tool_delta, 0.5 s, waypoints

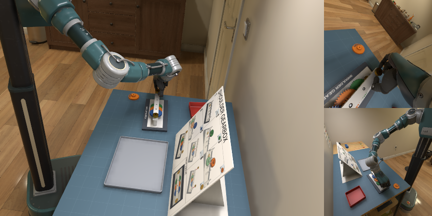R 31 740 1200, 0 100 0, -30 0 95, 17, tips 17 25 106, 17 69 107, 7 43 74, -10 40 66, -21 39 59. Base. Camera 801, 4 57 82, 100 -7 0

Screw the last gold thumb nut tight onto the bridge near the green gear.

R501504499500501400501t500500500i500499500m500500500r500500500l500500500 B500500500
